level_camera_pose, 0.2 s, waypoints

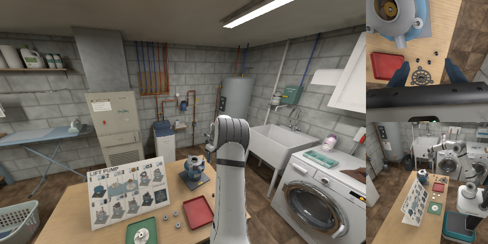R 201 550 662, 0 100 0, 85 0 53, 70. Base. Camera 780, 0 39 92, 100 0 0
R550637416500600500585500553070 B500500500

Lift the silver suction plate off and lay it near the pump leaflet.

R536636422499600500584500554070
